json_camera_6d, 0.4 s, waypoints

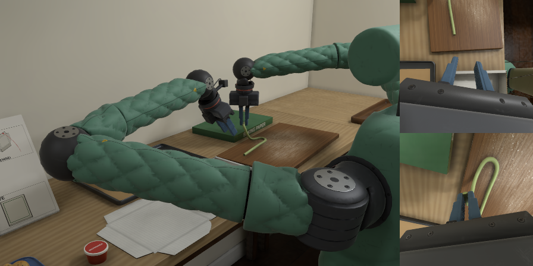R 173 -43 1639, 3 94 33, 99 3 -17, 9. L 96 -11 1386, 47 66 58, 59 25 -76, 34. Camera 599, -2 -95 -32
{"right": {"position": [0.173, -0.043, 1.639], "rotation": [0.168, -0.326, 0.930, 0.985, 0.030, -0.167], "gripper": 0.009}, "left": {"position": [0.096, -0.011, 1.386], "rotation": [0.651, -0.709, 0.273, 0.594, 0.250, -0.765], "gripper": 0.034}}

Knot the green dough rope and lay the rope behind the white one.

{"right": {"position": [0.177, 0.002, 1.557], "rotation": [0.560, -0.280, 0.780, 0.828, 0.165, -0.536], "gripper": 0.007}, "left": {"position": [0.096, -0.011, 1.385], "rotation": [0.651, -0.709, 0.273, 0.594, 0.251, -0.764], "gripper": 0.034}}
